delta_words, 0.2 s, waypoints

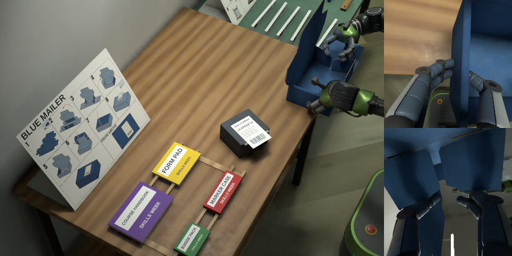R 507 1362 1498, -50 11 -86, 85 -14 -51, 33, tips 0 -23 145, 12 29 147, -12 24 146. L 406 1411 1292, -40 86 32, 52 -8 85, 4, tips 0 25 143, 12 4 144, -12 4 144. Base. Camera 1444, 0 76 65, 100 0 0

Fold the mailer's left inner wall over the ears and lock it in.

R right 2 down 9 near 2 tipaway 0 open 1t500498500i500497500m500500500 L down 5 away 1 tipnear 6 tipleft 4 close 4t500483494i500514492m500515491 B500500500
